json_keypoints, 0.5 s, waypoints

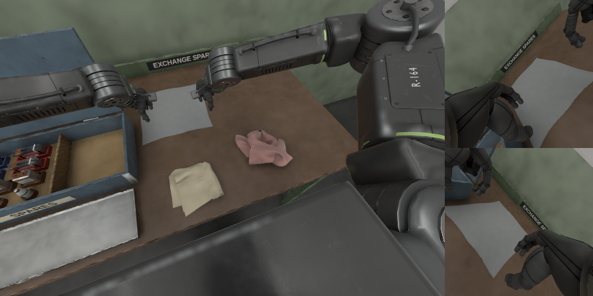R 537 -118 139, 0 0 -100, 98 18 0, 41, tips 12 13 104, 20 66 105, 5 66 105, -8 34 55, -18 33 50. L 559 73 139, -1 0 -100, -98 18 1, 41, tips 12 -13 104, 20 -66 106, 5 -66 105, -8 -34 55, -18 -33 50. Base. Head -20 58. Camera 119 -24 539, 50 -18 -85, -34 -94 0
{"right": {"points": [536.7, -117.3, 259.4, 507.0, -123.3, 139.4, 567.2, -112.5, 139.5], "thumb": [12.5, 12.5, 104.3], "index": [20.2, 66.0, 105.3], "middle": [5.2, 66.4, 104.9], "ring": [-8.2, 33.6, 55.1], "little": [-17.6, 32.7, 49.7]}, "left": {"points": [560.5, 72.4, 258.7, 529.4, 78.0, 139.0, 589.5, 67.2, 138.5], "thumb": [12.4, -12.5, 104.1], "index": [19.8, -66.1, 105.5], "middle": [5.1, -66.3, 104.8], "ring": [-8.2, -33.7, 55.2], "little": [-17.6, -32.5, 49.7]}, "base": [0.0, 0.0, 0.000], "head": [-0.346, 1.013]}

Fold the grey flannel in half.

{"right": {"points": [676.7, -95.5, 178.3, 646.6, -96.1, 58.3, 707.3, -95.6, 58.4], "thumb": [12.4, 12.8, 104.0], "index": [20.2, 66.0, 105.4], "middle": [5.4, 67.1, 105.7], "ring": [-8.3, 33.6, 55.1], "little": [-17.3, 32.7, 49.7]}, "left": {"points": [686.1, 96.5, 174.1, 655.2, 96.6, 54.2, 716.0, 96.5, 53.9], "thumb": [12.4, -12.8, 104.1], "index": [20.1, -66.0, 104.8], "middle": [5.1, -66.2, 104.9], "ring": [-8.2, -33.6, 55.2], "little": [-17.0, -32.7, 49.2]}, "base": [-0.1, 0.1, 0.000]}
